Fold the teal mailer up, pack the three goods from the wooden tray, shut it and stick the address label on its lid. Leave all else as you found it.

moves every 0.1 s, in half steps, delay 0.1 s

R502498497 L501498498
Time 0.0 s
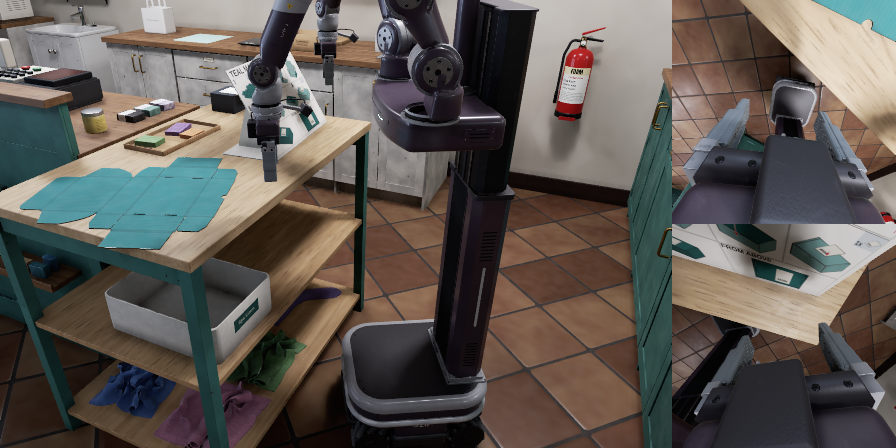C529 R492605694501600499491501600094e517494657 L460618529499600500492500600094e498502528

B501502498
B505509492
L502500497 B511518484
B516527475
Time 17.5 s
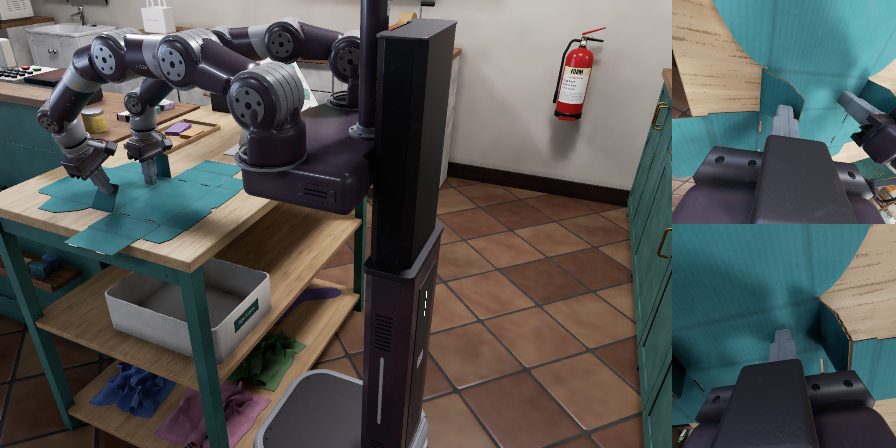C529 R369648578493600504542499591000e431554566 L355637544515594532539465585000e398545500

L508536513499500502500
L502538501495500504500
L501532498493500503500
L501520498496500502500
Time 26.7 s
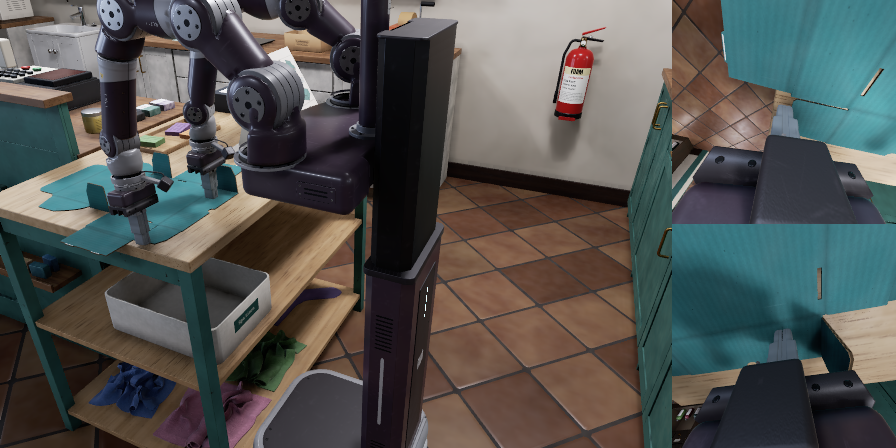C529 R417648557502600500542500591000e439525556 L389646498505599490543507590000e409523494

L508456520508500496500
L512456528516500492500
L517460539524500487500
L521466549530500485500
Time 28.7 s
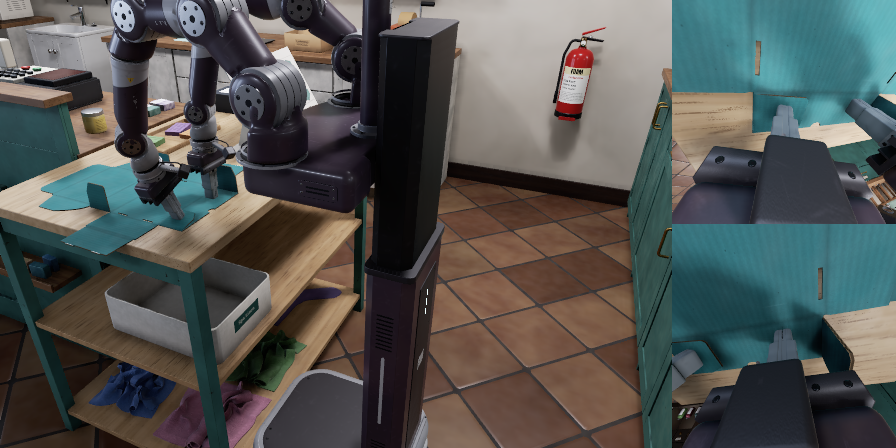C529 R417648557501600499542500591000e439525556 L402645525522594525541468585000e411527499

R500510497498500496508 L500510500497502500500
R483476496 L500484503498516503500
R461442497498500499540 L503454507498530506500
R432436496499500502540 L504430508500536507500
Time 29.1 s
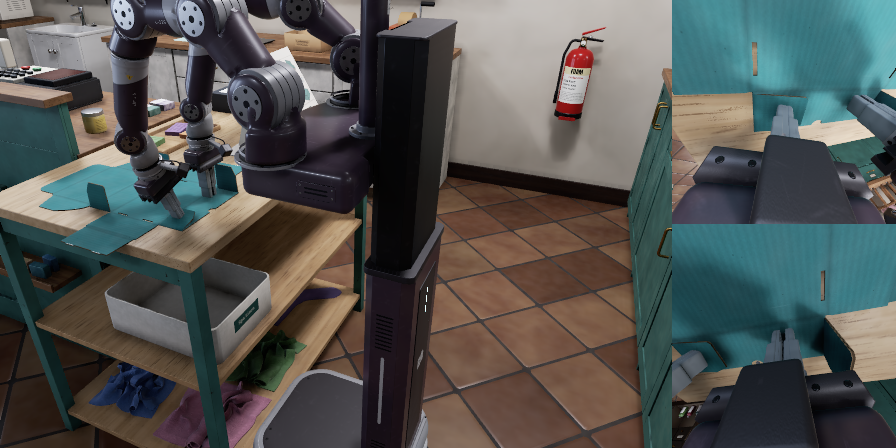C529 R414645556503600499542500591021e439524556 L402643526522595523548469582000e412526499

R419464494500500503540 L511426505500538507510
R431512490502502504540 L506444499500538507500
R454548489502502504517 L499466494498538506520
R476550493 L496480488498538506500
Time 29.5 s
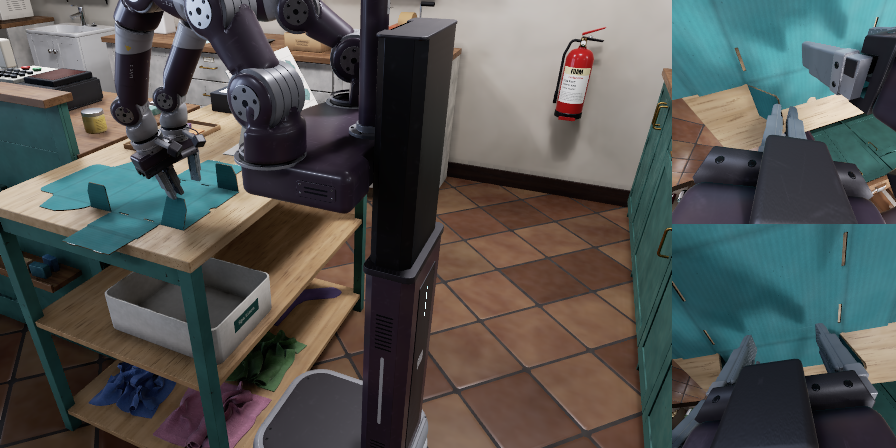C529 R399641554501600499543500590092e438524554 L402630526522596517570473566022e418515499

R492534497 L496486485500540507512
R502522501 L499488484500538507500
R504518501 L498490482500538507513
R503518500 L497490483500538507500
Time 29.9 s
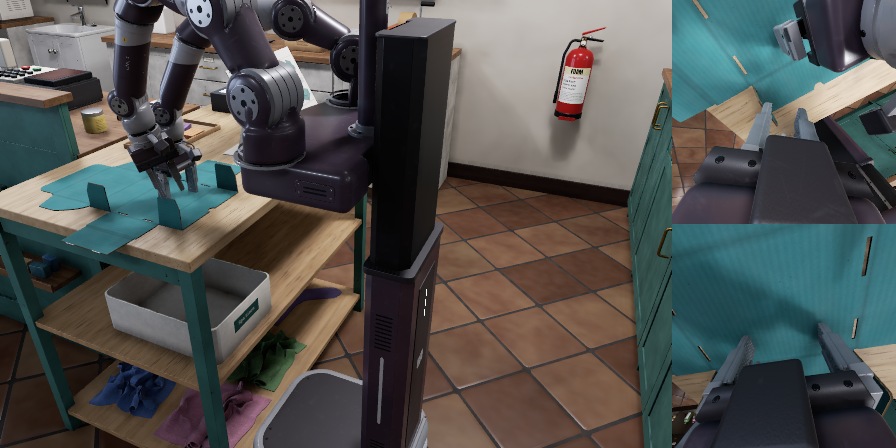C529 R397648554500600500543500590092e435532554 L401627523521597510587477543047e419512499

R503524500 L494490484500538507512
R503526500 L494490484500538507500
L493492483500538507513
L492494484500536507500
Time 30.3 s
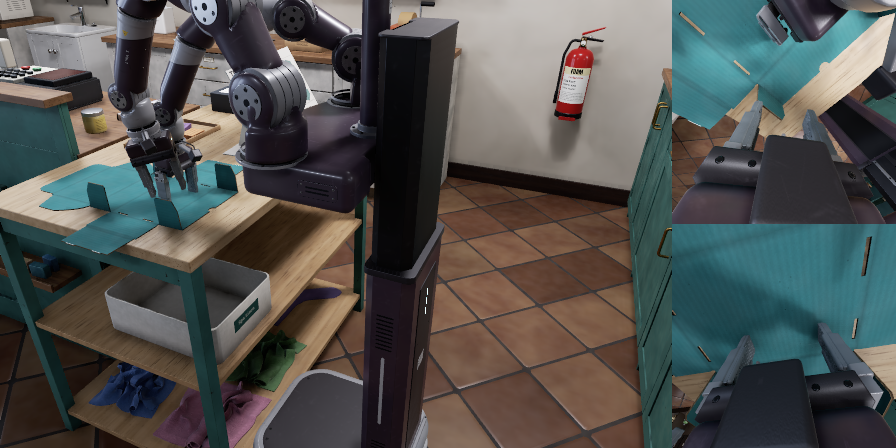C529 R397648554500600500543500590092e435533554 L401625519517598505597482516072e420510498

L493494485498536506509
L494500488498538506500
L494510491500538507506
L495520494500536507500
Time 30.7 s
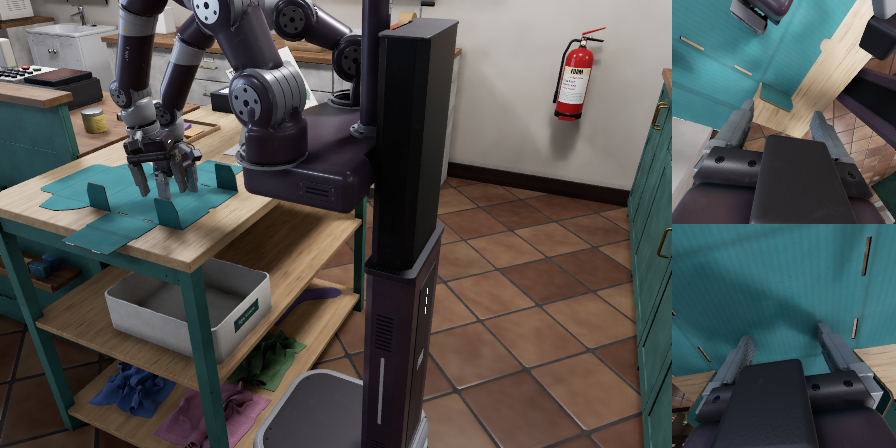C529 R397648554500600500543500590092e435533554 L400625516513599500599487488088e422509497

L496530495500532507500
L497546498500528507500
L496560499499522504500
L498568499500518503500
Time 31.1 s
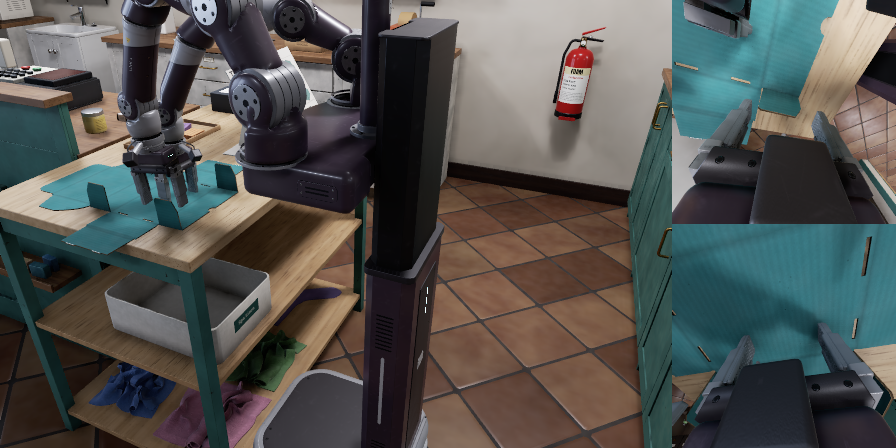C529 R397648554500600500543500590092e435533554 L399633515508600498594492466088e420512499

L500564500500516503500
L500540500500510503500
L499514502500504503500
hold
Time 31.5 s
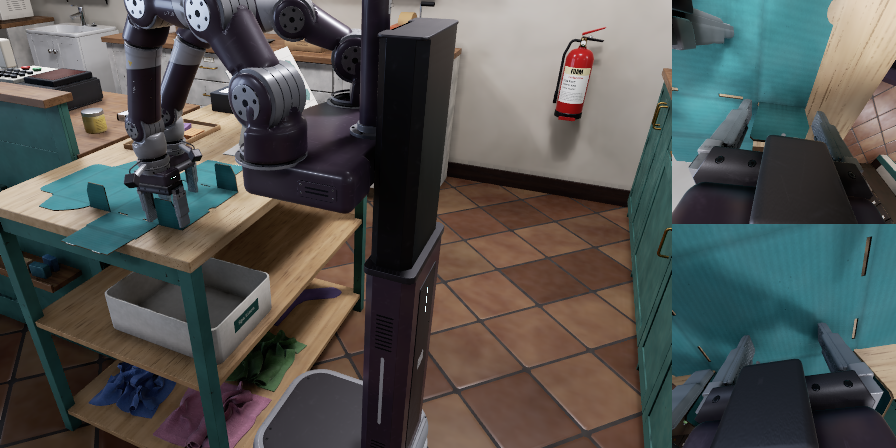C529 R397648554500600500543500590092e435533554 L399644515506600497590493457088e417522503

hold
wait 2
L496500502
L496502502
L496502502
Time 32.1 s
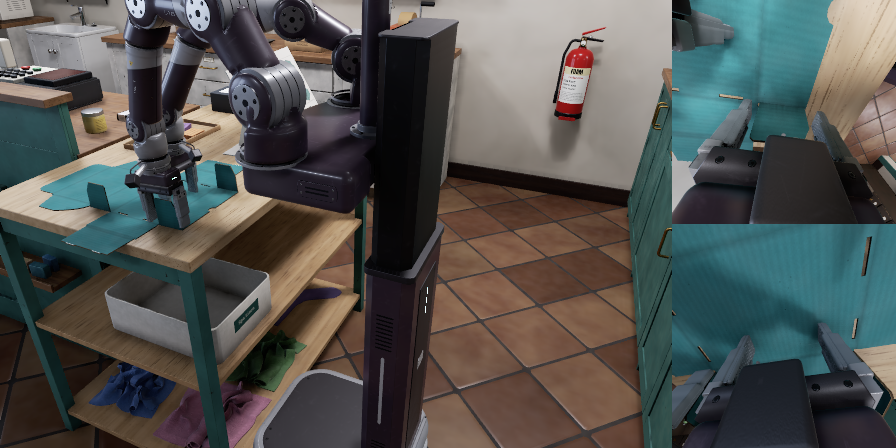C529 R397648554500600500543500590092e435533554 L399643515505600497590494457088e417522503

hold
hold
hold
L489494509
L481484516
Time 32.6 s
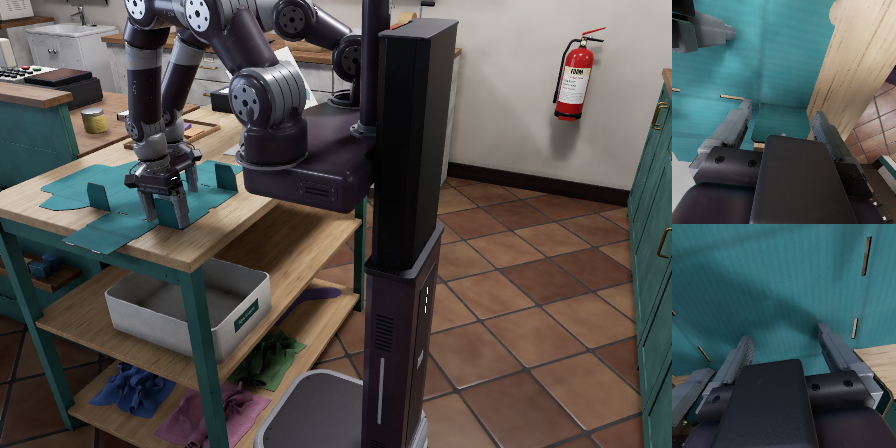C529 R397648554500600500543500590092e435533554 L399644515505600497590494457088e417522503

L476474517
L475468514
L470464515500500503500
L463464518504500505500
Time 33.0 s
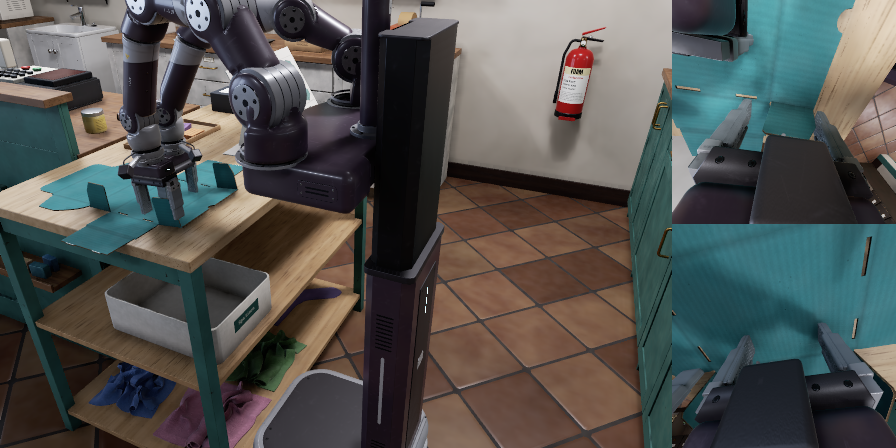C529 R397648554500600500543500590092e435533554 L395638518506600497590493457089e417519503

L458468522504500505500
L455476522
L467488516502500504500
hold
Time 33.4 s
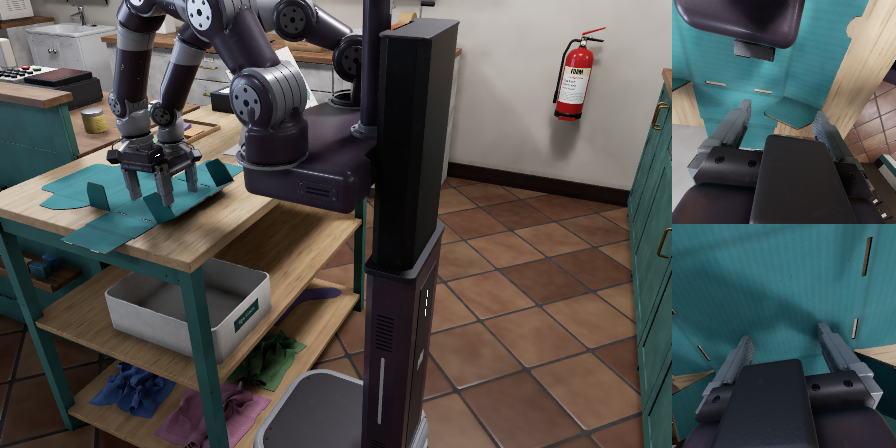C529 R396648554500600500543500590092e435533554 L389631521505600498590495457089e417517502

hold
hold
L475498514503500507500
L457494523503502507493
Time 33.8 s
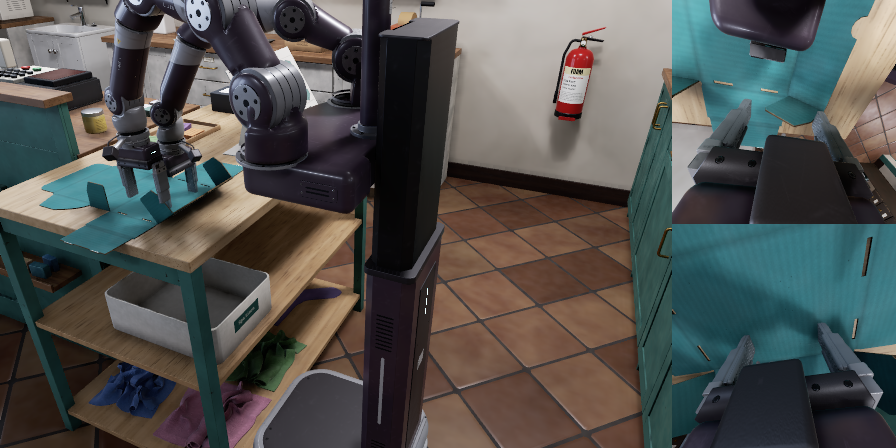C529 R396648554500600500543500590092e435533554 L387631522504600498590495457089e417517502

L450496526503502507500
L454506524504502505493
L458510522504500505500
L463514518
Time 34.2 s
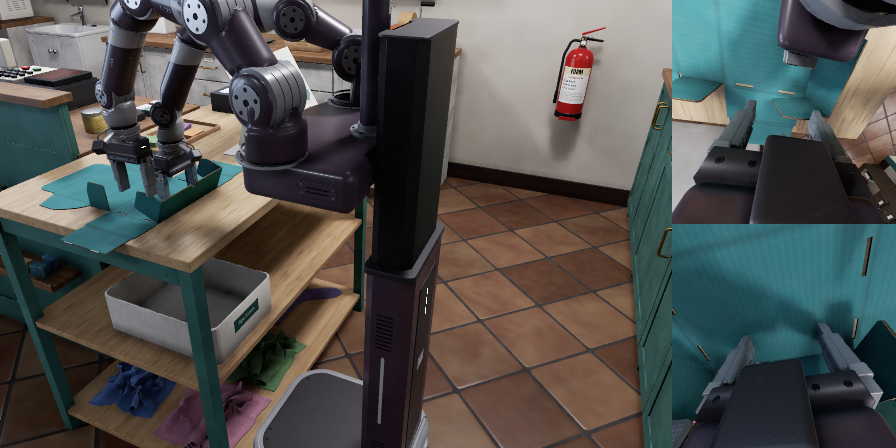C529 R396648554500600500543500590092e435533554 L379629526502600499590497456076e415519503

L470514515
L474514513
L481518509
L488520506
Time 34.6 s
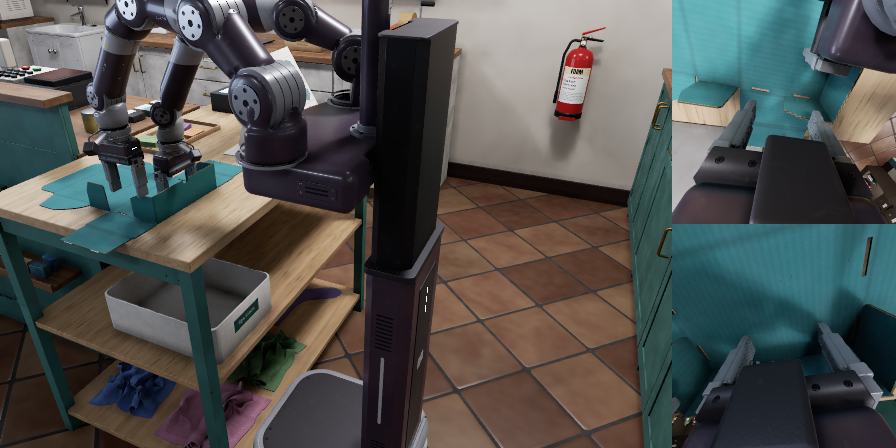C529 R396648554500600500543500590092e435533554 L373631529501600499590498456076e412523504

L489520505
L489520505
hold
hold
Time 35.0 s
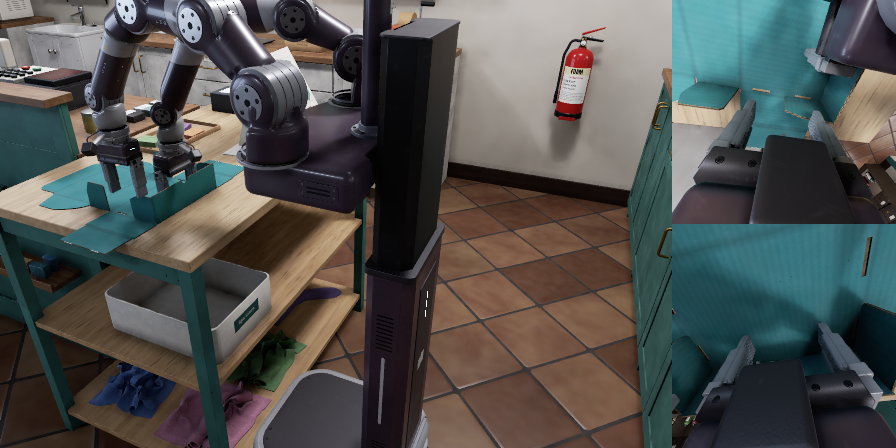C529 R396648554500600500543500590092e434533554 L373631529503600498590496456077e411525505

R510482502
R517438504
R513400506499500502500
R521400505
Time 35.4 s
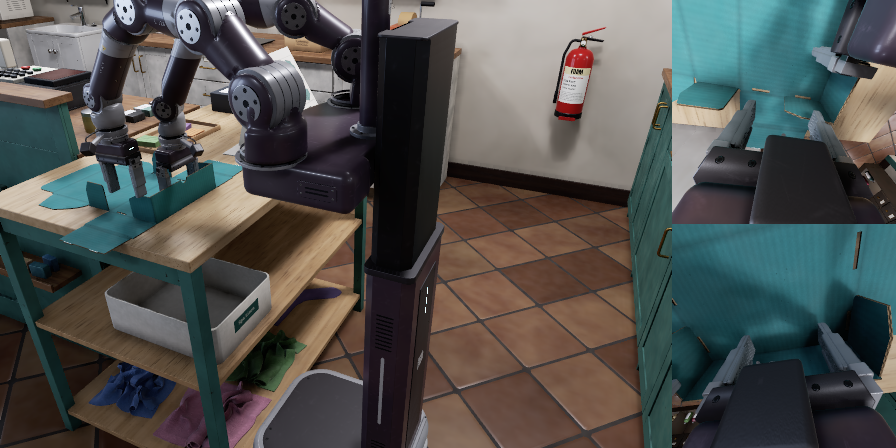C529 R398639555500600500543500590092e439522554 L373631529504600498590495457077e411525505

R536434491
R548476480
R536504484
R512516494
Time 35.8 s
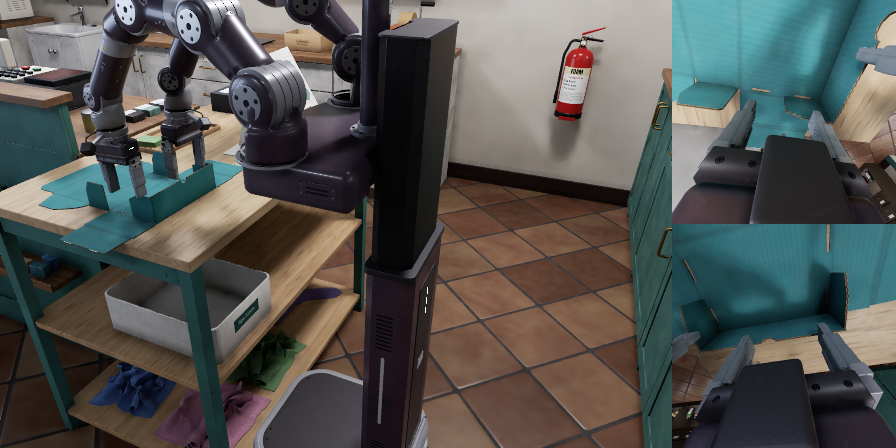C529 R405628553499600500543500590092e444513553 L373631529504600498590496456077e411525505

R500524500
R499524502 L491514506
R499522502 L478486511504500508500
L458458522506500509500
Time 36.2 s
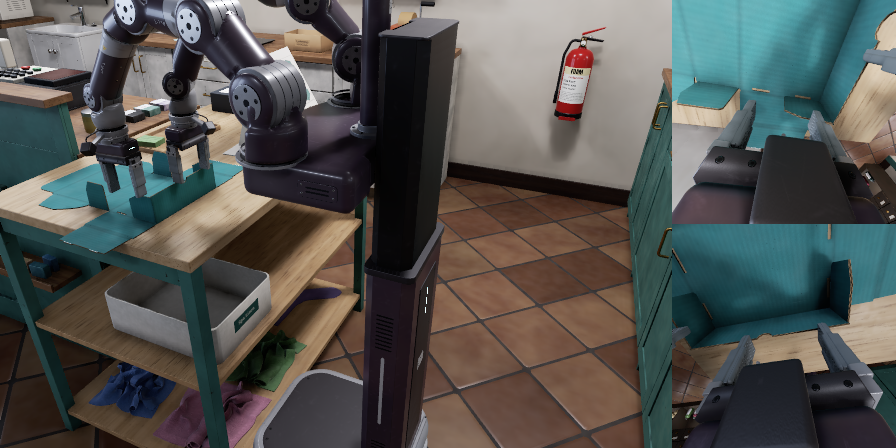C529 R407630552499600501543500590092e444514553 L372631529503600498590496456076e411525505

L433460533506500509500
L415482540503500510500
L411508543504500508500
L422526538503500507500
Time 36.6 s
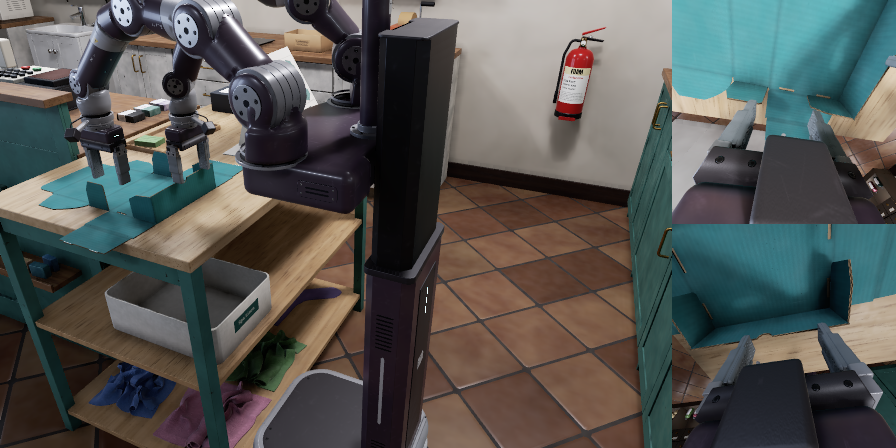C529 R407630552500600500543500590092e444514553 L360624535498600501590502456076e408527505

L451550524
L479570512502500504500
L491580506
L495576504
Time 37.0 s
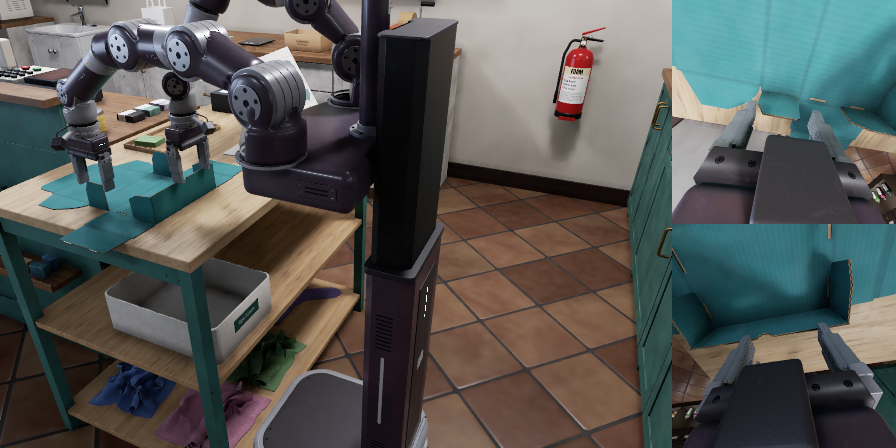C529 R407630552500600500543500590092e444514553 L349633540495600502590505457076e403544508

L500552500
L500524500
hold
hold
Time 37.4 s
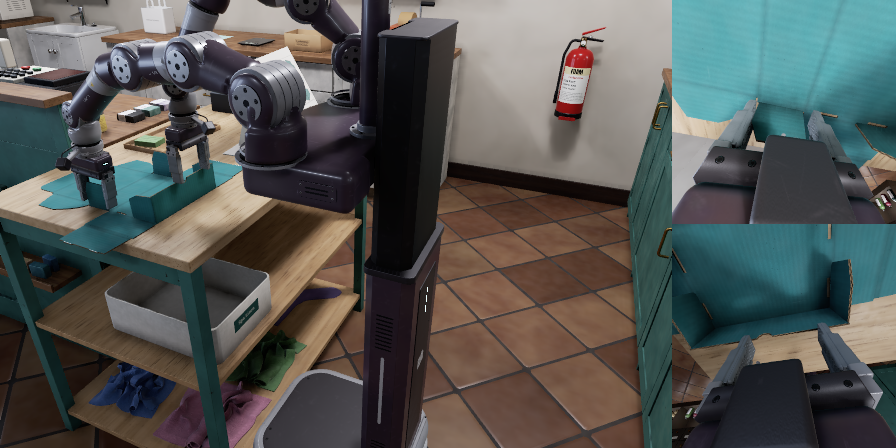C529 R407630552500600500543500590092e444514553 L348643541494600503590507457076e402552508

L508496499500500497512
L515488496
L519476494
L521468491
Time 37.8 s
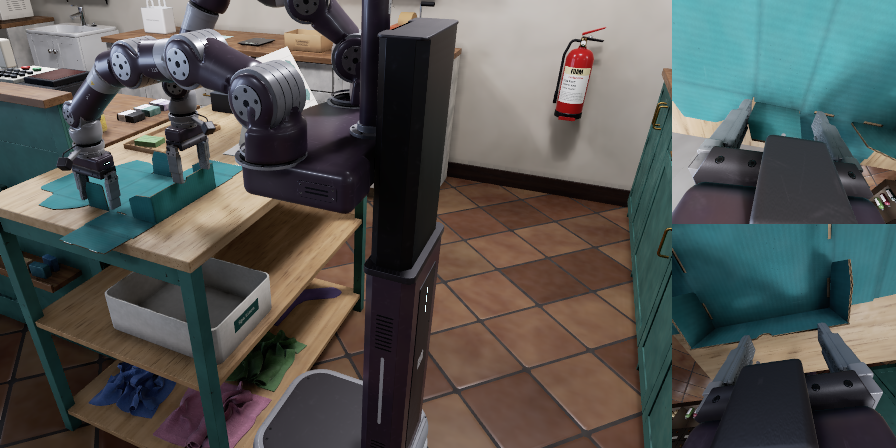C529 R407630552500600500543500590092e444514553 L349642540494600503590507457088e403549508

L529464486498500496500
L533464484496500495500
L537470482495500494500
L537476482496500492500
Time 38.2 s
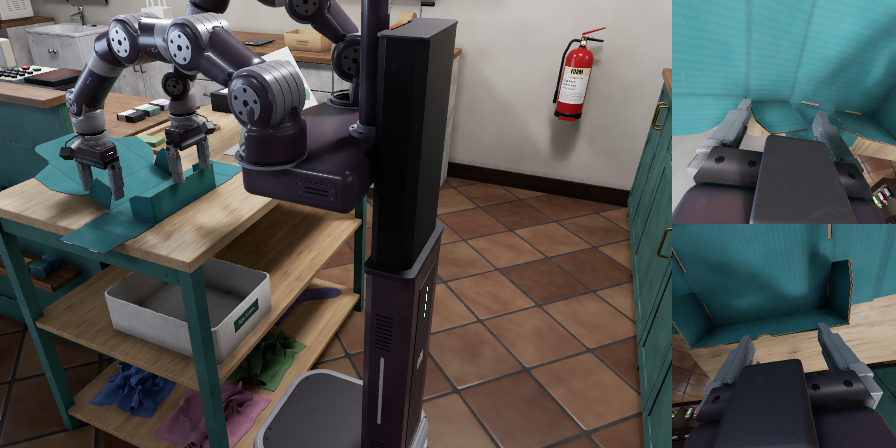C529 R407630552500600500543500590092e444514553 L355634538495600503590506457089e406535507

L526488487
hold
hold
hold
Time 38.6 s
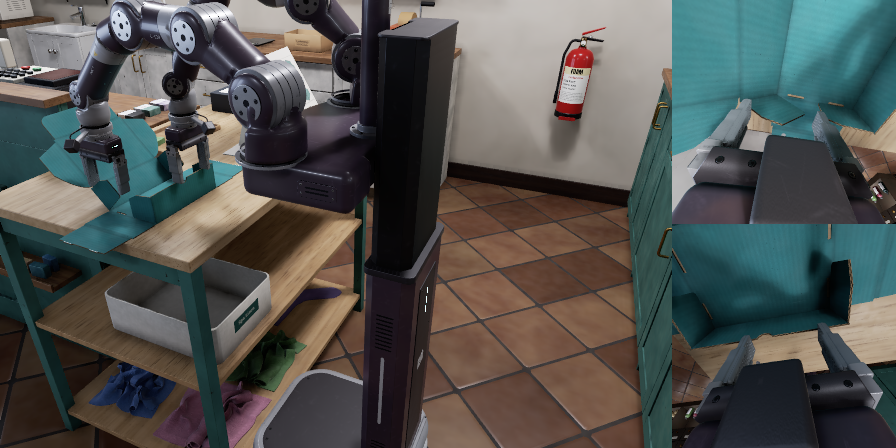C529 R407630552500600500543500590092e444514553 L359631536496600502590504457089e407532506

L520498489498500496500
L537492479496500495493
L543494477496500492500
L543500477496500492494
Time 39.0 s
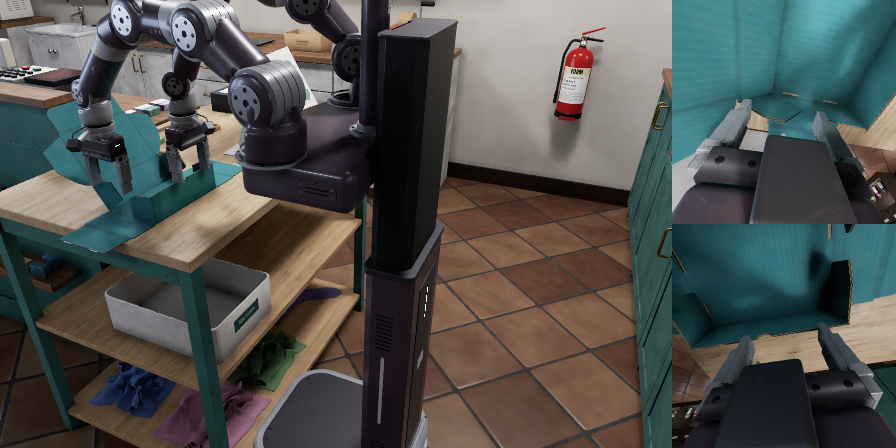C529 R407630552500600500543500590092e444514553 L362629534497600501590503456082e409528505

L539506479
L534510483
L528512485
L524514487
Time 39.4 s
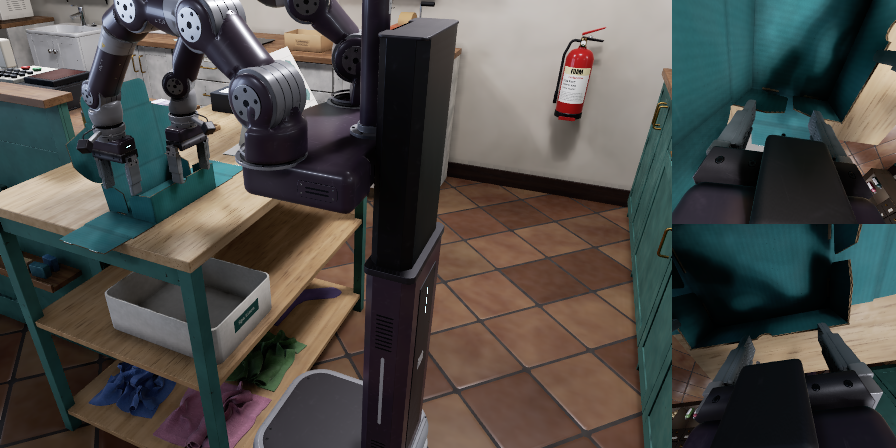C529 R407630552500600500543500590092e444514553 L370630530499600500590501456077e412524504

L516518492
L512522494
L512524494
hold
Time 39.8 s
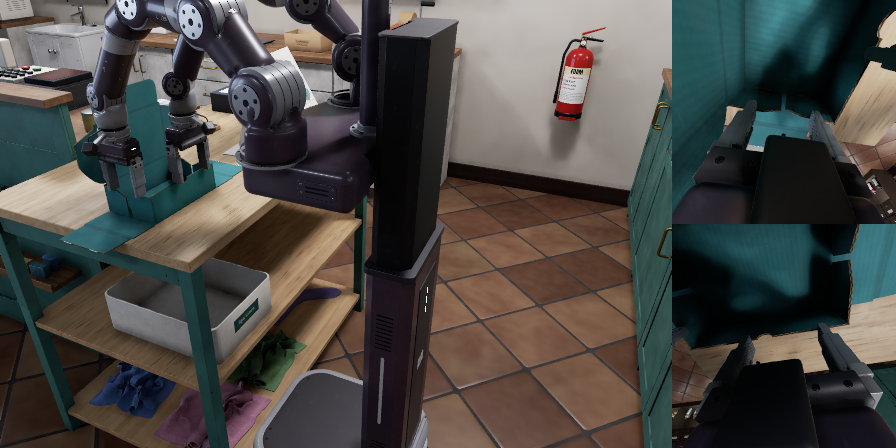C529 R407630552500600500543500590092e444514553 L372630529499600501590501456075e412523504

hold
R500492514500500500490
R499468533501500498460
R498462565503500500469
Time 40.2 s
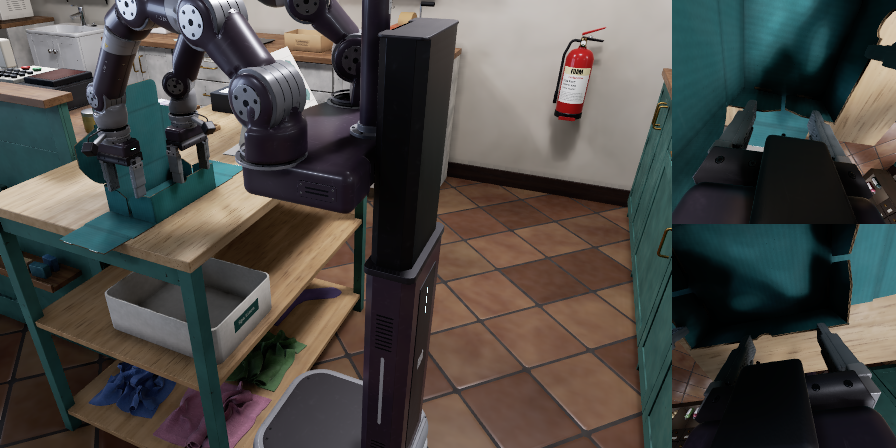C529 R407630553500600501543499590082e444514553 L373630529499600500590501456075e412523504

R501476589505500496467
R501486599507500497500
R500490600508500496479
R505494601508502496500
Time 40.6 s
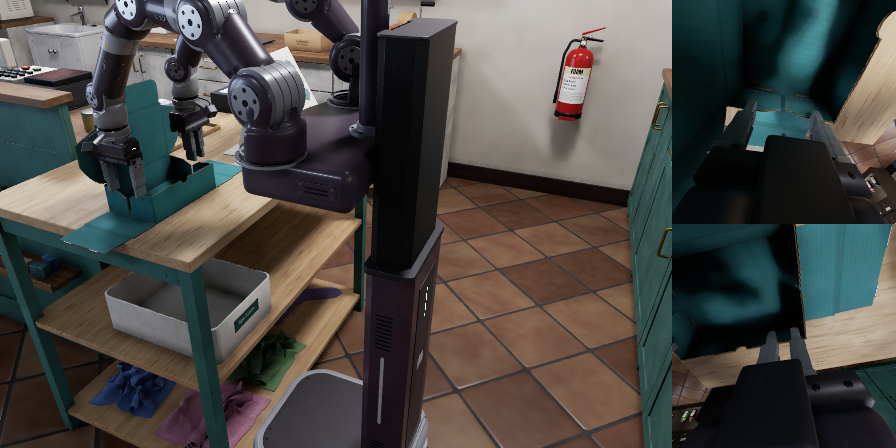C529 R406624570502600503543497590020e447511562 L373630529500600500590500456075e412523504

R509506602508500499500
R518520599508500499500
R524532595507500497500
R527538593
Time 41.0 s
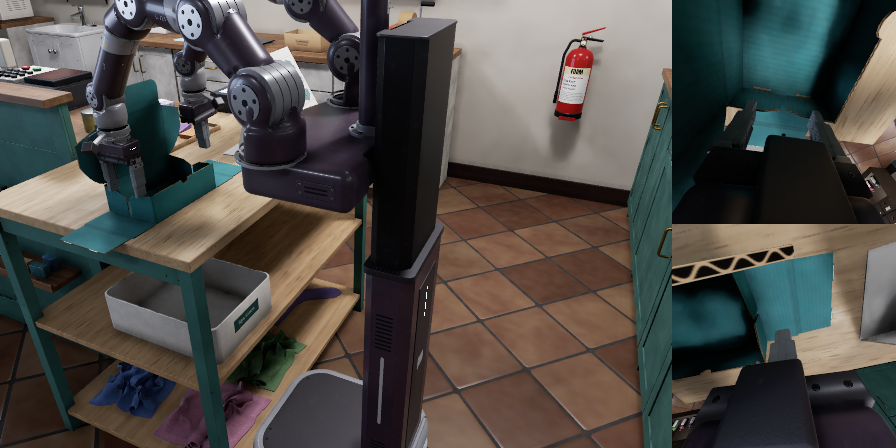C529 R408626591504600507544492590000e447514573 L373630529500600500590500456075e412522504

R529540591506500499500
R529540591507500497500
R527542587507500497500
R519554563
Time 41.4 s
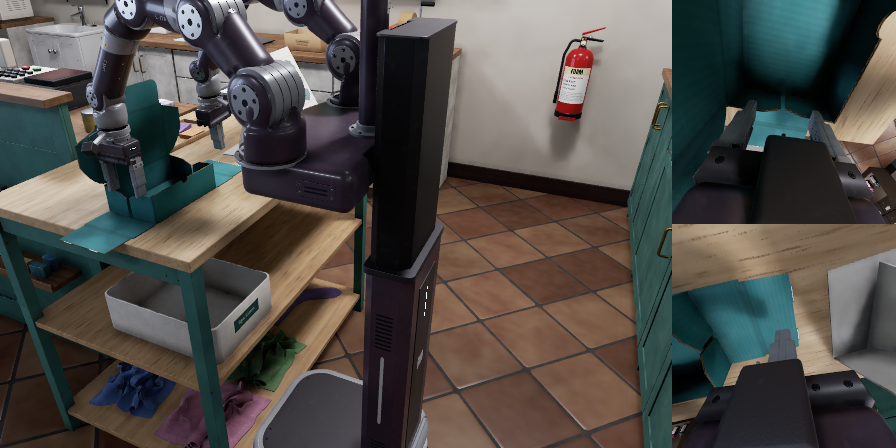C529 R414635614506599510543488589000e448524588 L373630529500600500590500456075e412522504

R511562537
R504550515
R500532500
R499520494498500503500
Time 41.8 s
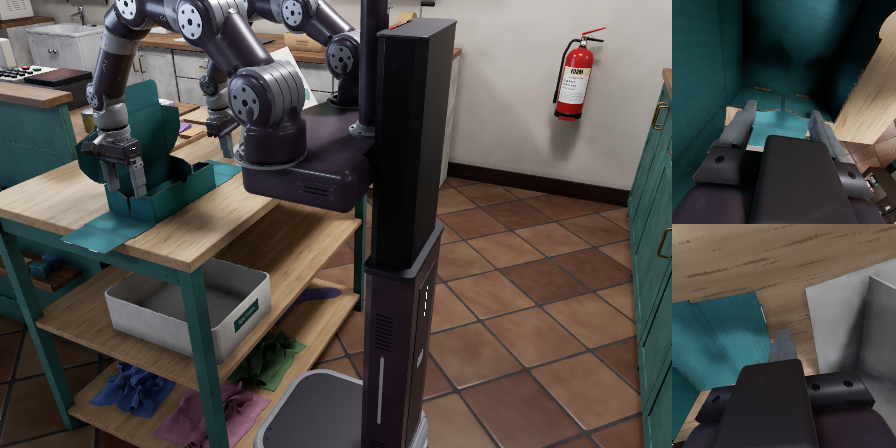C529 R416646621506599511543487589000e447532592 L373630529500600500590500456075e412522504

R496514495494500505500
R492508487491500506500
R488506479491500506500
R491504481
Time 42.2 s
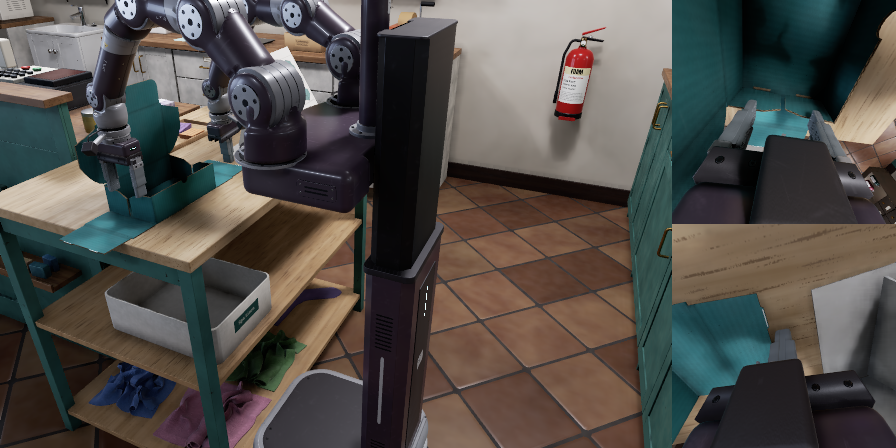C529 R416648620503600507543492590000e447534594 L373630529500600500590500456076e412523504

R496504488
R499504492
hold
R499502494
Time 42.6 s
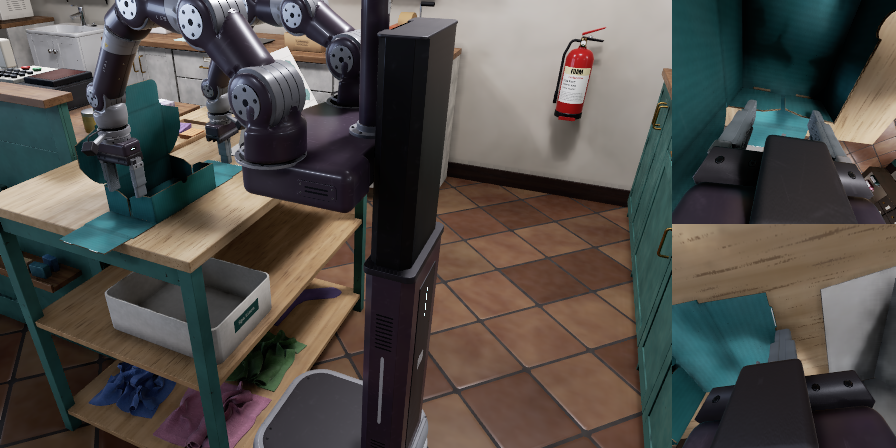C529 R415649618502600505543494590000e447534593 L373630529500600500590500456075e412523504

R501490491497502500500
R501474488
R497462483497502500500
R493456478494500501500
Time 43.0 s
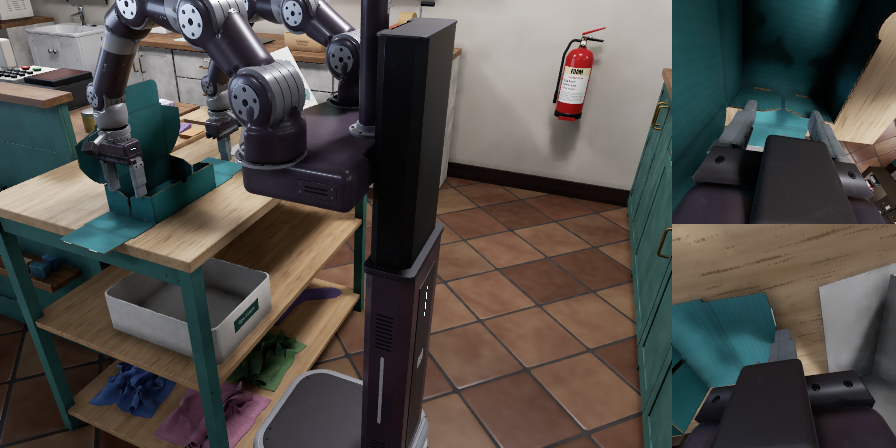C529 R415645617502600505544495590000e447532593 L373630529500600499590500456075e412522504

R488456469485500507500
R484460460478500511500
R479470451471500514500
R475480448468500514500
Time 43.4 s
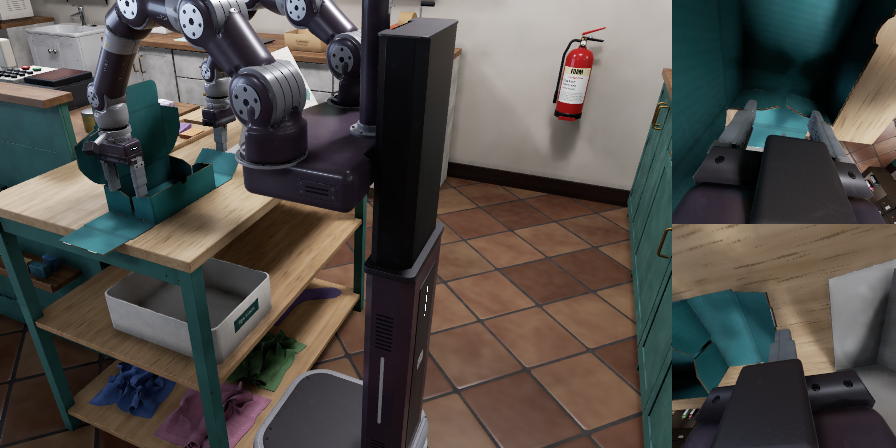C529 R412635611495599491544510589000e450523592 L373630529500600500590500456075e412523504

R480500456478500511500
R485508472
R489486478
R488458475498500499520
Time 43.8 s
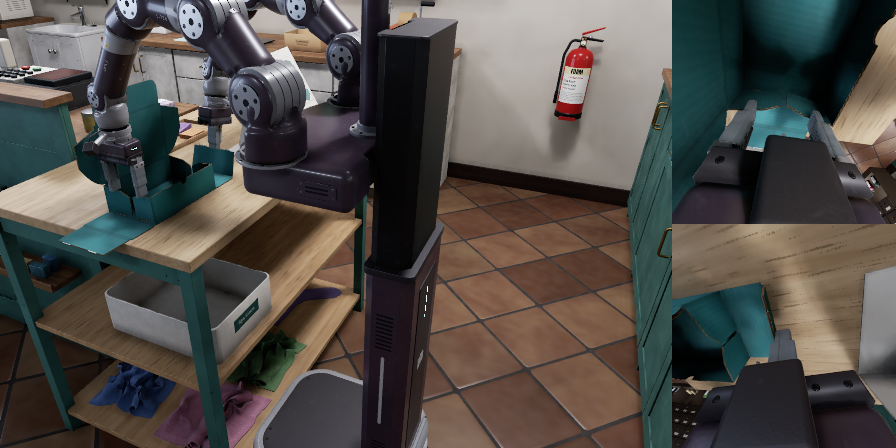C529 R409635605491598482543521588000e450524592 L373630529500600500590500456075e413522504

R486446471501500498500
R484448467507500497540
R479456461511500495526
R476466454512500494532
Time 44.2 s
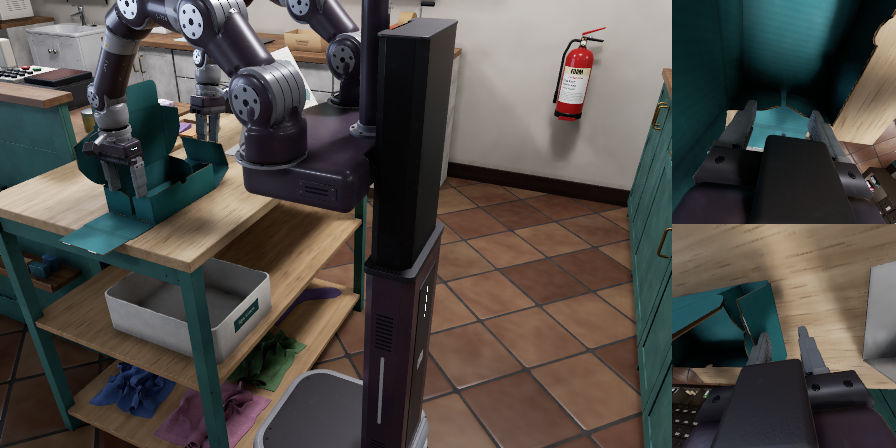C529 R406625599492599485543517589046e451517586 L373630529500600500590500456075e413522504

R473482449513502492500
R472496446515500493500
R470508445515500493500
R472518446512500494500
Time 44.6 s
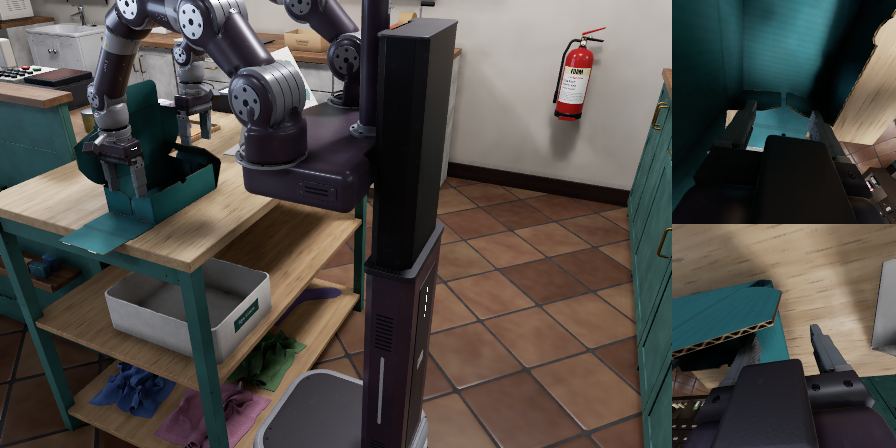C529 R401622588497600495544506590072e448513576 L373630529500600500590500456075e413522504

R478530455508500496500
R483538468503500500503
R490544483
R497544493
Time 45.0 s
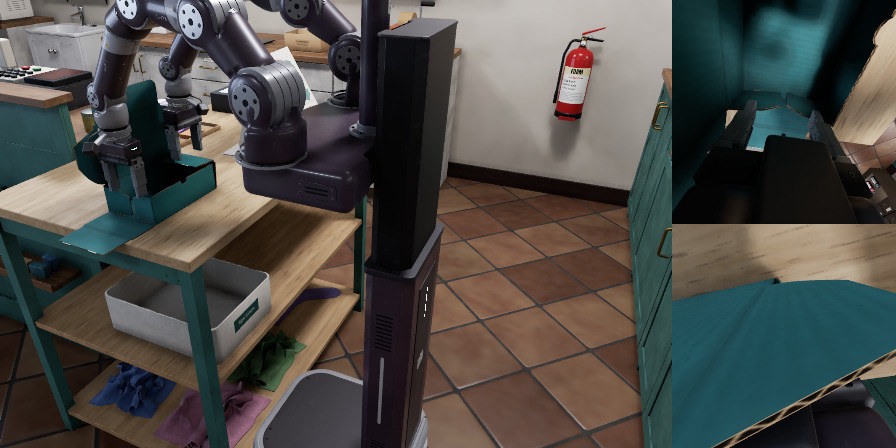C529 R397628580499600500544500590075e443518569 L373630529500600500590501456075e413522504

R500528497
hold
hold
R500500500500500500478
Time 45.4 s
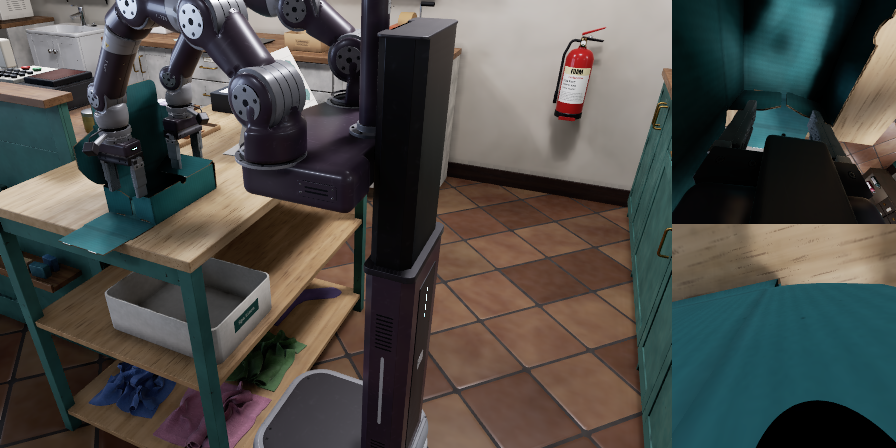C529 R397633580499600500544501590075e440522569 L373630529499600500590501456075e413522504

hold
hold
R502504501501500498500
R502506501503500500500
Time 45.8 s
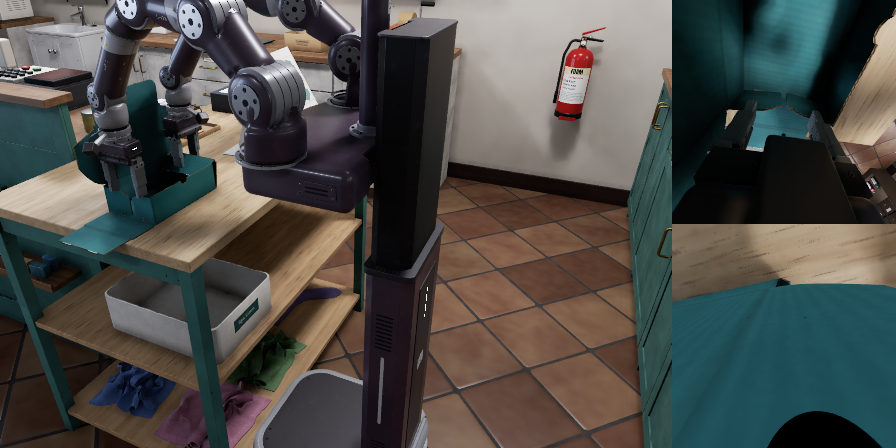C529 R397633579499600499544501590053e440522569 L373630529500600500590501456075e413522504

R498518496511500508500
R496532492520500517496
R497542493522500518500e489508478 Le497514500
R500548500518500513497
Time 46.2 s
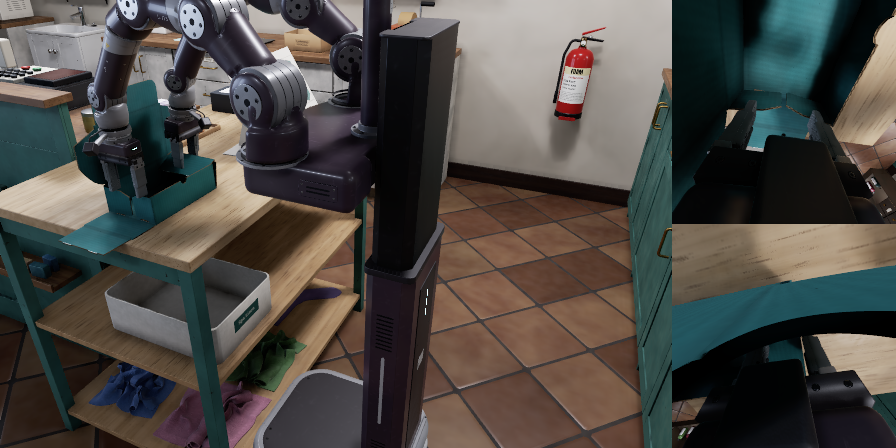C529 R396634578490599507544498590049e441521567 L373630529499600500590501456075e412523504

R504546505516498509500
R506550509517498507500
R506552509517500504500
R493504503498500496500 L495504504498500499500
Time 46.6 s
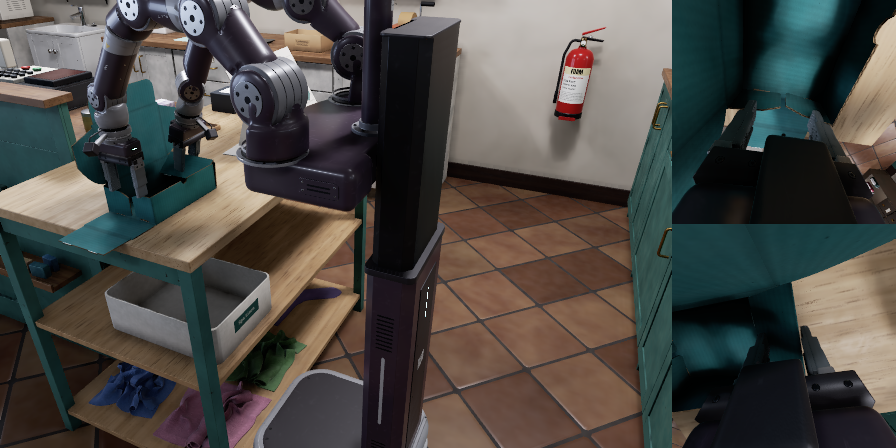C529 R396635578477596516544495590047e442520564 L373630529499600501590501457075e412523504

hold
R490506507 L491504506
hold
hold
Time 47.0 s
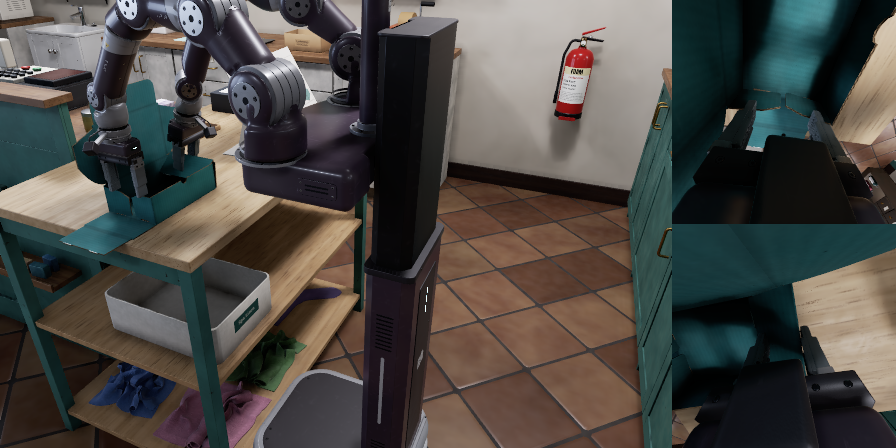C529 R395634578480597513543497590046e441518565 L373630529500600500590500457076e413523503

hold
hold
R498490503502502494500
R499478502501502488496
R497478498501502488500
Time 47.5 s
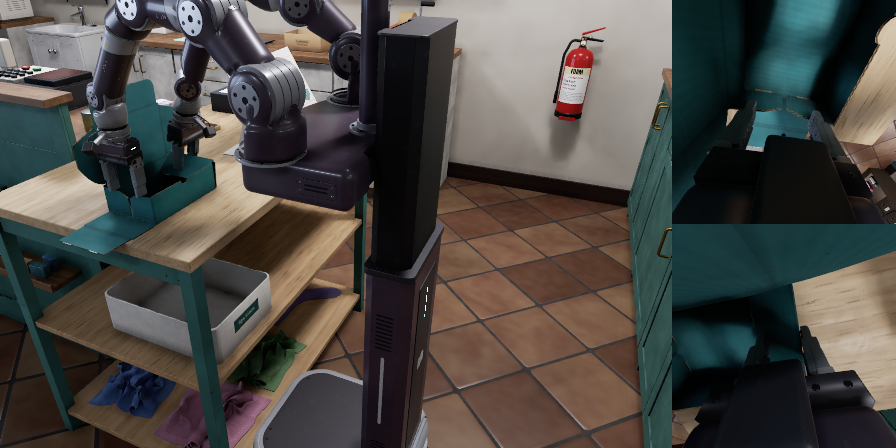C529 R395634578482597514544495590046e441518564 L373630529500600500590500457076e413523504

R499486494501500491500
R499494494502500494500
R500500497
R500512500502500501500
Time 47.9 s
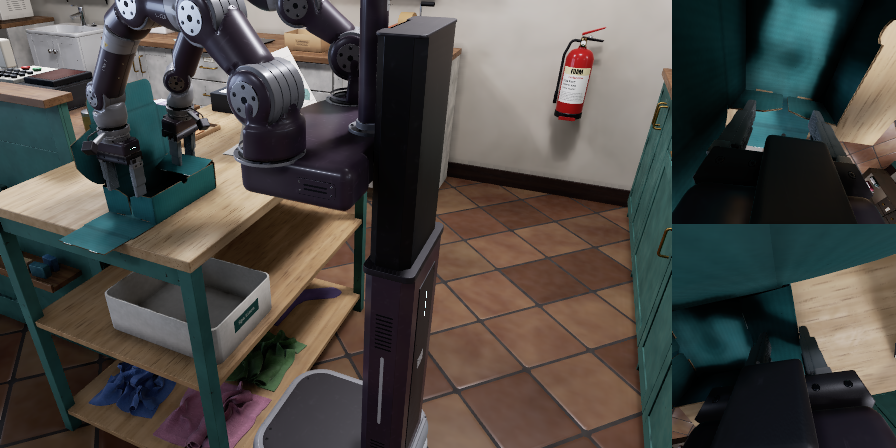C529 R395630578489598514544492590042e441517563 L372630529499600500590501457076e413522504

R502524501502500504500
R503528502502500504500
R503524502502500504497
R503522502505500503500
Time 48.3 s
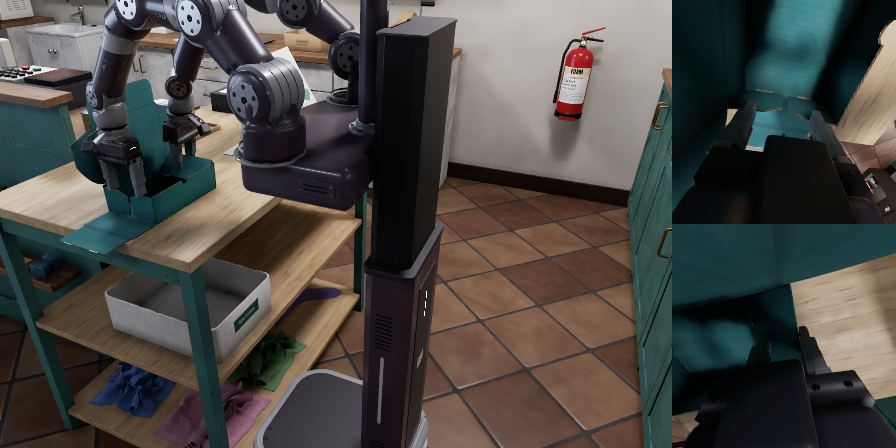C529 R395634578488598515544492590042e440519563 L372630529499600500590500457076e413522504

R503526502505500503500
R506528502
R506528502
hold
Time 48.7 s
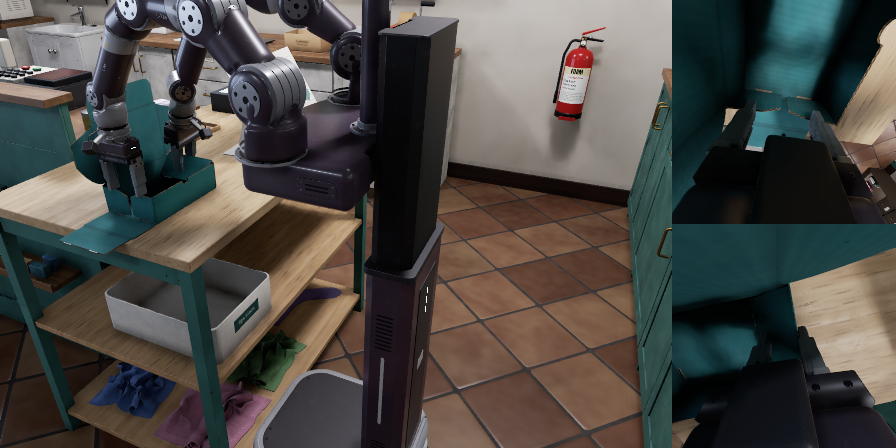C529 R395635579485597519544489589040e440520563 L373630529500600500590500457076e412523504

hold
hold
hold
R504512501496500499500 L500510500
R503494500492498497503 L500514500503500500500
